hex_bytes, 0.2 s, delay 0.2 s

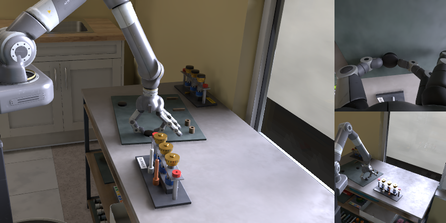R -32 740 1392, 2 100 0, 100 -2 5, 37, tips 0 -31 158, 30 125 157, 0 29 160, -30 125 157. Base. Camera 759, 3 42 91, 100 -6 0

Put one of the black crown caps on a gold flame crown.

7F98066DB800800800DDA80080F8018007DD8138008008008007DD814800800800
